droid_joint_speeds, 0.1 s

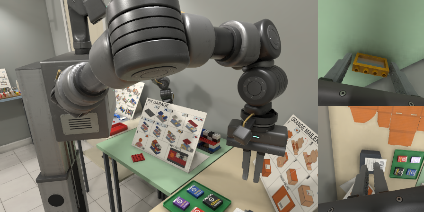R joints 134 55 -133 101 -81 22 73, 479 -471 336, -1 0 -100, -83 56 0, 12. L joints 77 68 -112 83 -47 -1 92, 465 563 29, 15 -4 -99, 23 97 0, 74. Torso joints 787. Base. Camera 237 -863 652, 10 94 -33, 99 -11 -4

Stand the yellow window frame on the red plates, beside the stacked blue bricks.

[-0.02, -0.02, 0.00, -0.02, 0.01, 0.01, -0.01, 0.90, -0.02, -0.04, 0.00, -0.06, 0.02, 0.02, 0.00, 0.70, 0.000, 0.000, 0.000, 0.00]
